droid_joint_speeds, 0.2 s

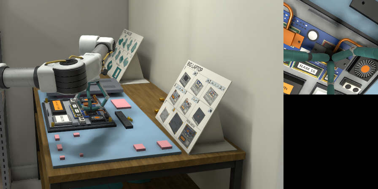R joints 108 34 -84 98 -86 97 -23, 563 -65 22, 0 0 -100, -6 -100 0, 7, tips 0 -10 167, 8 5 167, -9 5 167. Torso joints 161. Base. Camera 255 -1649 553, 31 91 -27, 95 -32 1

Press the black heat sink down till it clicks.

[0.15, -0.03, 0.10, -0.06, 0.14, 0.17, -0.01, 0.93, 0.000, -0.005, 0.001, 0.007, 0.003, 0.002, -0.002, -0.003, -0.002, 0.001, 0.000, 0.000, 0.00]
